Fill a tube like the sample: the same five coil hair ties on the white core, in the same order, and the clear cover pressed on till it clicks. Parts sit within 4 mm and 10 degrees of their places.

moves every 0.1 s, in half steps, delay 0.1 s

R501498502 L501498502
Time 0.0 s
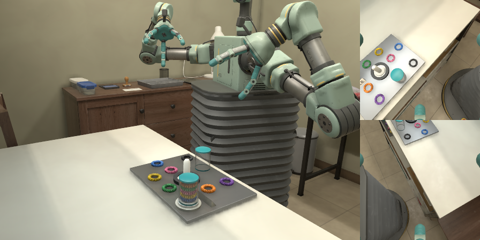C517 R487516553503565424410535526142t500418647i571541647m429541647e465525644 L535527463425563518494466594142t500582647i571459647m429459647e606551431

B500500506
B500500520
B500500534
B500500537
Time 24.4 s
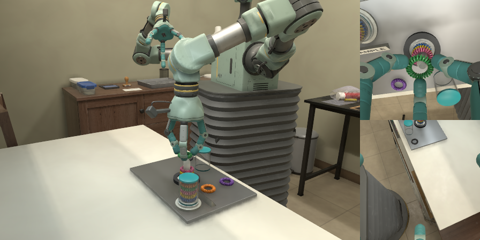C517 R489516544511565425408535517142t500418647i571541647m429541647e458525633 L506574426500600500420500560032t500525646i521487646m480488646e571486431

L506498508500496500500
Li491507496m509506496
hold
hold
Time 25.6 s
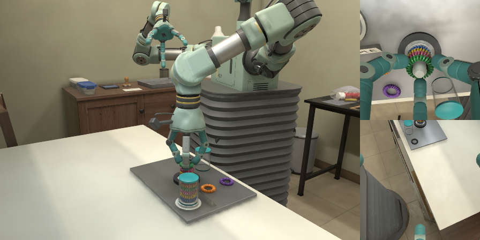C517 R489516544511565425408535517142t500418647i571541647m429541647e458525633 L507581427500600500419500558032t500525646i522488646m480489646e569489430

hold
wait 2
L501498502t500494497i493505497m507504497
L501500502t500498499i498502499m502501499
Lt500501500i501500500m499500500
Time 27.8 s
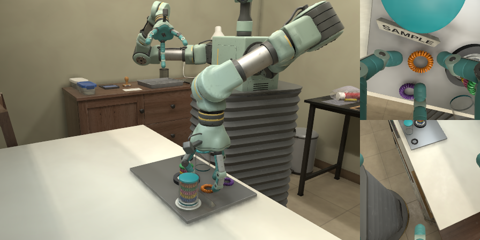C517 R489516544511565425408535517142t500418647i571541647m429541647e458525633 L520588414500600500401500515049t500533646i529483646m472484646e581496427

hold
L501506502t500497500i497502500m503502500
L501516502t500496500
L501518502i497502500m503502500
L503514503t500496500i496502500m503502500
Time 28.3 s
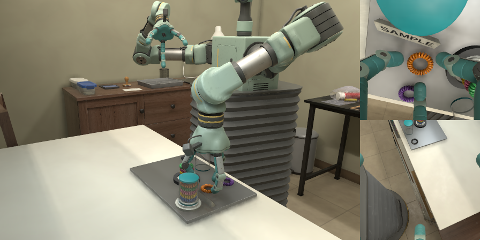C517 R489516544511565425408535517142t500418647i571541647m429541647e458525633 L520590414500600500401500515044t500530646i527485646m474485646e580497426

Lt500496501m503502501
Li497502501m503502501
Lt500496500i497502500m504502500
L501498502t500495500i496502500m505503500
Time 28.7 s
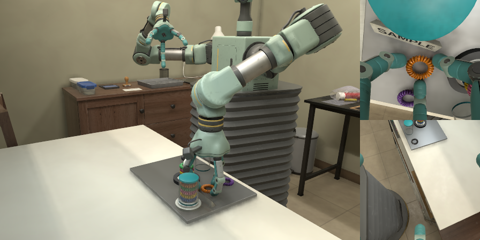C517 R489516544511565425408535517142t500418647i571541647m429541647e458525633 L520591414500600500401500515037t500526647i523487647m477487647e580497426

L501486502t500499500i499500500m501501500
L501468502t500496498i495503498m505503498
L498440508t500493497i491506496m509506496e511478505
L491418514t500491496i488507495m512507494
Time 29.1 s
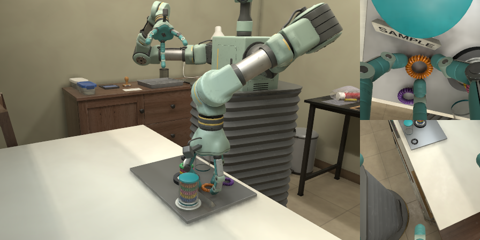C517 R489516544511565425408535517142t500418647i571541647m429541647e458525633 L519588414500600500401500515034t500524647i522487647m478487647e581495427

L474414532
L459428546m511506495
L449454556
L450480554
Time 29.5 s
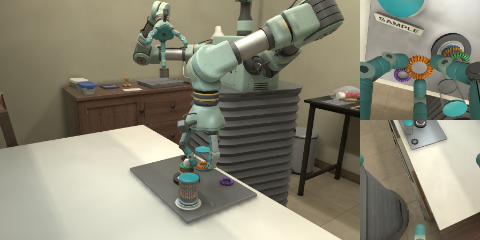C517 R489516544511565425408535517142t500418647i571541647m429541647e458525633 L514574420500600500401500515032t500523646i522488646m479488646e578487430

L459498544
L474504532499500502500
L488502517
hold
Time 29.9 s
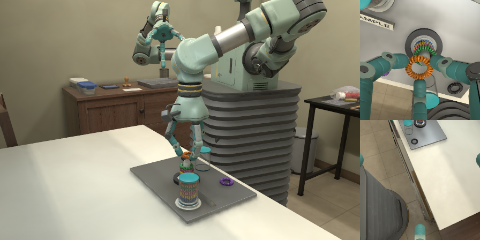C517 R489516544511565425408535517142t500418647i571541647m429541647e458525633 L507574427500600500401500515032t500523646i522488646m479488646e572486431

hold
hold
hold
L499508504
L499518504
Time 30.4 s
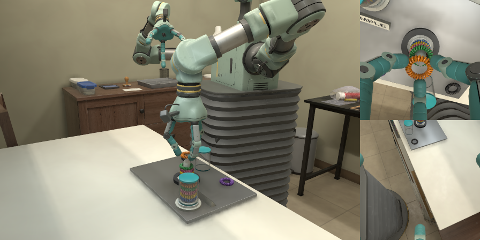C517 R489516544511565425408535517142t500418647i571541647m429541647e458525633 L507574427500600500401500515032t500523646i522488646m479488646e571486431

L499524504
L501522502
L501514502
hold
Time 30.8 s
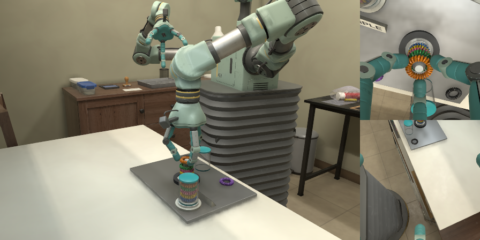C517 R489516544511565425408535517142t500418647i571541647m429541647e458525633 L506578427500600500401500515032t500523646i522488646m479488646e570487430

hold
hold
L501498502t500494498i491504497m508504497
L501500502t500498499i497501499m503501499
Lt500501500i501500500m499500500
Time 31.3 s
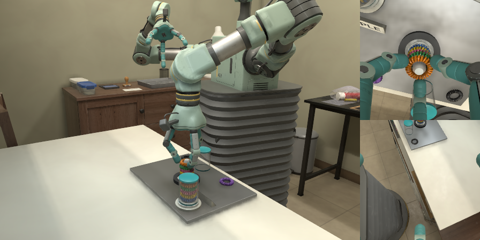C517 R489516544511565425408535517142t500418647i571541647m429541647e458525633 L506579427500600500401500515033t500523646i522488646m479488646e570488430

Lt500502500i502499500m498499500
L501494502t500503500i503499500m497499500
L501488502t500504500i503498500m497498500
L501472502t500511500i508495500m491495500
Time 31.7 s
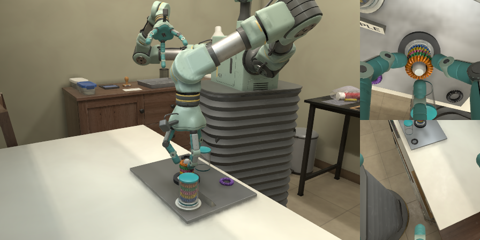C517 R489516544511565425408535517142t500418647i571541647m429541647e458525633 L506579427500600500401500515038t500526646i525486647m476486647e570488430

L506456508
L524454537e525482506
L545464566e541484502
L560480585t500501500
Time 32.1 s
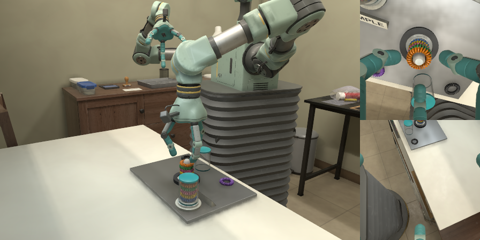C517 R489516544511565425408535517142t500418647i571541647m429541647e458525633 L507574429499600500401499515056t500536646i531482647m469482647e573485431

L558494583
L545508564
L527518542
L513514521
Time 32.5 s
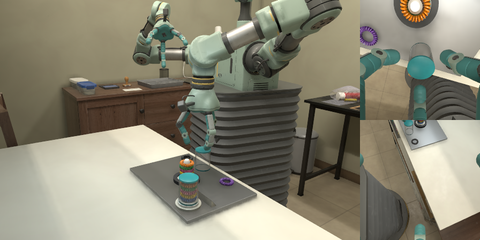C517 R489516544511565425408535517142t500418647i571541647m429541647e458525633 L518573444499600499401499515058t500537646i532482647m468481647e581484431

hold
hold
hold
L501508502t500496500i496502500m504502500
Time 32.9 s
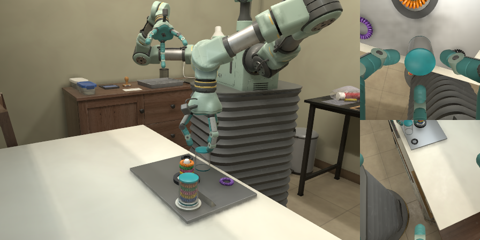C517 R489516544511565425408535517142t500418647i571541647m429541647e458525633 L519575446500600500401500515058t500537646i532482647m468481647e581485431

L501522502
L501530502t500495500i496502500m504503500
L501526502t500496500i496502500m504503500
L501518502t500496500i496502500m504503500
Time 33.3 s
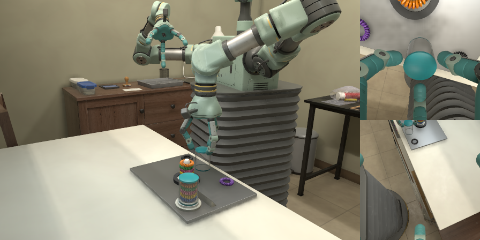C517 R489516544511565425408535517142t500418647i571541647m429541647e458525633 L519579446500600500401500515049t500532646i528484647m472484647e579487430

L502510501t500496500i496502500m504502500
Lt500496500i496502500m504502500
L502498501t500498500i496502499m504502499
L501484502t500492497i489507495m511506495
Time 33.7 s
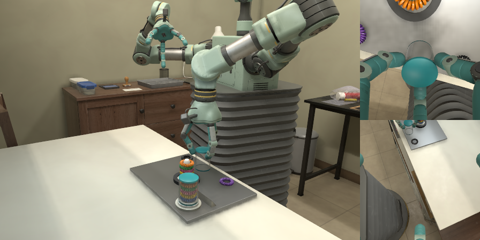C517 R489516544511565425408535517142t500418647i571541647m429541647e458525633 L519581446500600500401500515042t500529647i525485647m475486647e579487429

L500464500t500487495i482511492m518510492
L495434494t500485494i481511491m519511491
L488416484
L474418461i482510492
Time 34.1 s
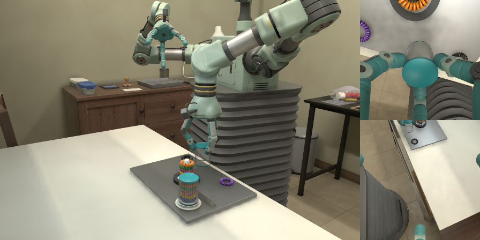C517 R489516544511565425408535517142t500418647i571541647m429541647e458525633 L519575445500600500401500515039t500528646i524486646m476486646e581485430

L460436440
L453462429e460494507
L455486434e456506501
L466500448
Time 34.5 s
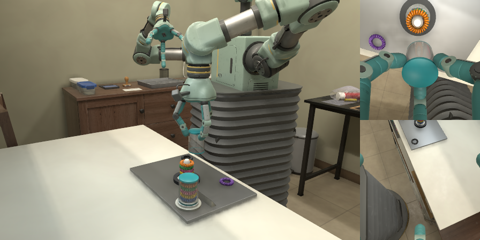C517 R489516544511565425408535517142t500418647i571541647m429541647e458525633 L511563434500600500401500515039t500528646i524486646m476486646e577480433

L478502464
L491500483
L497498495
hold
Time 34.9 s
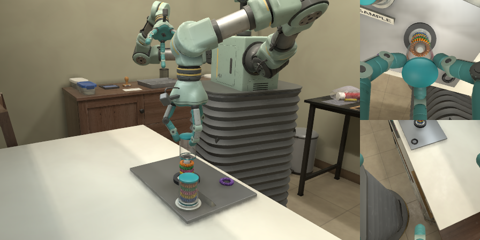C517 R489516544511565425408535517142t500418647i571541647m429541647e458525633 L507564427500600500401500515039t500528646i524486646m476486646e574481433

hold
hold
L501500502
L499502504
L499506504
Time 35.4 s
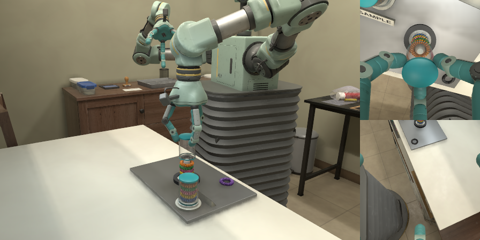C517 R489516544511565425408535517142t500418647i571541647m429541647e458525633 L506564427500600500401500515039t500528646i524486646m476486646e573482433

L499508504
L501510502
L501510502
L501510502
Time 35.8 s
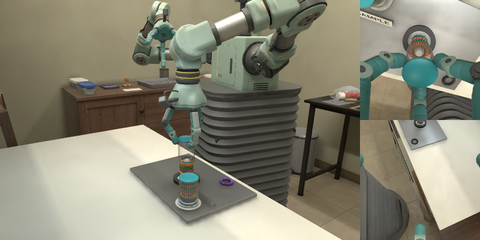C517 R489516544511565425408535517142t500418647i571541647m429541647e458525633 L506567427500600500401500515039t500528646i524486646m476486646e572482432

L501508502
L503508503
L503510503
L503510503
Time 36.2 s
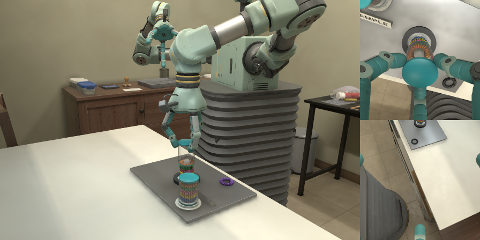C517 R489516544511565425408535517142t500418647i571541647m429541647e458525633 L506569427500600500401500515039t500528646i524486646m476486646e572483432

L501510502
L501508502
L501510502i482509492m517512492
L501510502
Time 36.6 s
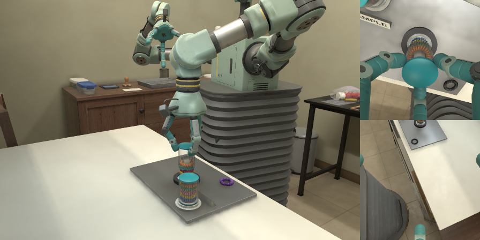C517 R489516544511565425408535517142t500418647i571541647m429541647e458525633 L506571427500600500401500515039t500528646i524486646m476486646e572485432

L501510502
L501508502
L501508502
L501508502
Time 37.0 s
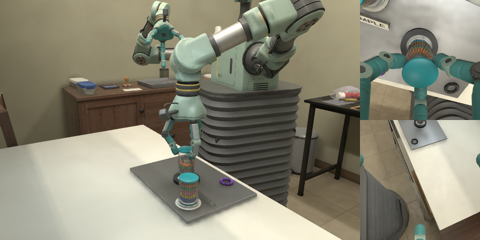C517 R489516544511565425408535517142t500418647i571541647m429541647e458525633 L506574427500600500401500515039t500528646i524486646m475487646e571486431

L501510502
L501510502
L501510502
L501506502i483511492m518510491
